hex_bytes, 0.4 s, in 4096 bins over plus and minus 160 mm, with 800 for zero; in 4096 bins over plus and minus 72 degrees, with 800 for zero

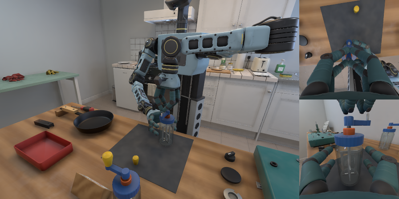R 72 335 511, 42 0 -91, -91 0 -42, 75, tips 19 -45 131, 19 45 131, -19 45 131, -19 -45 131. L 65 230 492, -6 99 -8, -82 0 57, 0, tips 18 8 130, 19 -5 131, -19 -8 130, -19 5 131. Base. Camera 410, 0 37 93, 100 -1 0

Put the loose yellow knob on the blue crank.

8008008008008008005498008008008008008008008008008008008008058057EB800800800E528008BE81A80072D82680075381D8008C7824800800800
